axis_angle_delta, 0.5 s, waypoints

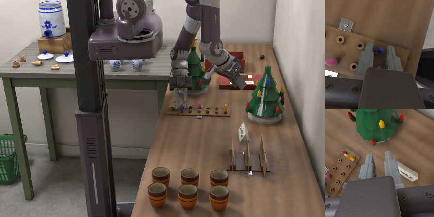R 428 -175 185, 52 37 -77, 58 -81 0, 20. L 221 -25 31, 0 -60 -80, -100 0 0, 24. Base. Camera 152 -1692 805, 0 91 -42, 100 -1 -3

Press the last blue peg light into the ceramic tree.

right position: 0.0 0.0 0.0
left position: 0.1 0.0 1.1; rotation: -0.09 0.14 0.99 0.7; gripper: 0.0
base: 0.0 0.0 0.0
